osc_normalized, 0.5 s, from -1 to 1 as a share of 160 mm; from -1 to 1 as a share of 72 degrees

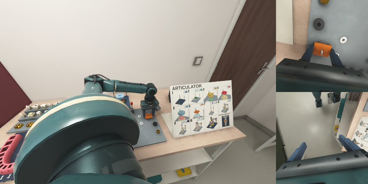R 389 -148 372, 0 0 -100, 0 100 0, 110. L 369 437 32, 0 0 -100, -95 32 0, 53. Base. Head 60 32. Camera 74 77 513, 42 73 -53, 86 -50 0

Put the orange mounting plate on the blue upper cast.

[0.000, 0.000, 0.000, 0.000, 0.000, 0.000, -1.00, -0.031, 0.409, 0.317, 0.000, 0.000, 0.000, 0.22, 0.000, 0.000, 0.000, 0.000, 0.000]
